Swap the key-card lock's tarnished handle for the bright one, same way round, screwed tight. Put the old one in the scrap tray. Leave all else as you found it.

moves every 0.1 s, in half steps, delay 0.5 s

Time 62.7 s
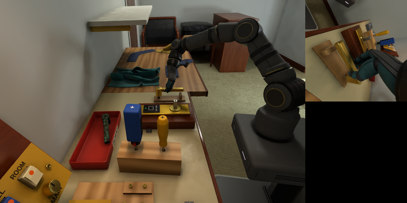C533 R514606446461592501497500400015t513525604i520552605m506552605e588538426

R441464438506550496500
R441464438506550496500
R443464438506550498500
R445464440506552498500
R451466440506552498500
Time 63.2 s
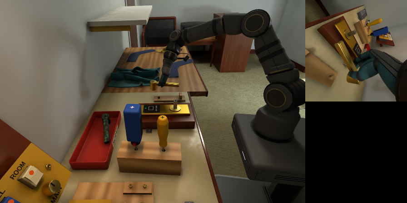C533 R506595438465593513474504404015t513525604i520552605m506552605e589530416

R457468439506550498500
R465470439506550498500
R473472440504550500500
R483474439502552500500
R495478440502552502500
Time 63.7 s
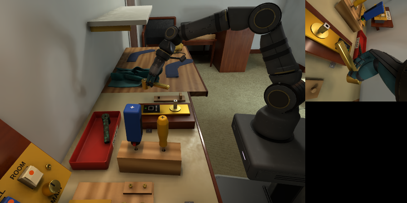C533 R495588427475593527443509418015t513525604i520552605m506552605e588524405

R511482439502552504500
R531486439500550506500
R558492441499550508500
R582498443497550512500
R604506446497550514500
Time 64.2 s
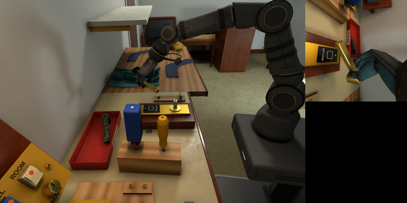C533 R489583416488592537420513442015t513525604i520552605m506552605e588521395

R620512446497548514500
R618516451495544514500
R607520457495540512500
R576526470497528508500
R543530485
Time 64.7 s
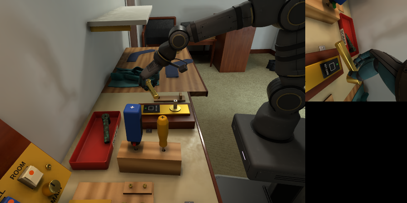C533 R495581404498591540404510472015t513525604i520552605m506552605e596517385

R518524495
hold
hold
Rt500519493i498490496
hold
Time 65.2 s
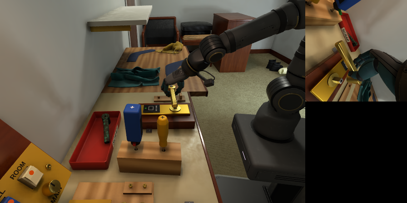C533 R517585395500592539400500500015t513525604i520552605m506552605e617516376

hold
hold
hold
R498498502
hold
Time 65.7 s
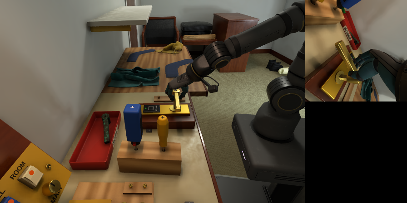C533 R519588394501592539400500503015t513525604i520552605m506552605e618516375

hold
R500502506502500500500
R501506508504502502500
R501508508
R500506506
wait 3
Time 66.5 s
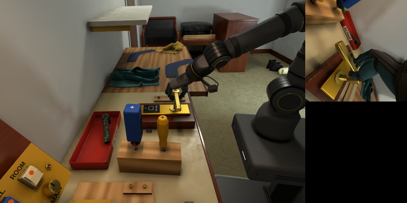C533 R519588394501592539400500503015t513525604i520552605m506552605e618516375

R500504500
R500508500
R500514498
R500516500
R500520500
R500524500
